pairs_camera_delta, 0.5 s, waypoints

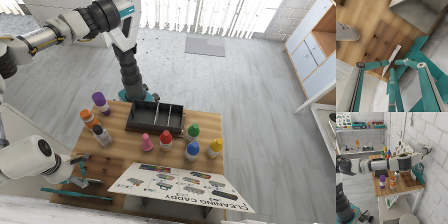R -336 258 624, -3 54 84, -12 84 -54, 20, tips 0 -16 199, 14 8 199, -14 8 199. Base. Camera 782, 3 -54 -84

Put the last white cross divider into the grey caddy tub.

position x=-3 y=+14 z=+26 rotation rx=+0.2 ry=-0.5 rz=+0.3 grip=-5 thumb thumb_x=+0 thumb_y=+3 thumb_z=+0 index index_x=-3 index_y=-1 index_z=+0 middle middle_x=+3 middle_y=-2 middle_z=+0 | base forward=+0 left=+0 turn_left=+0.0
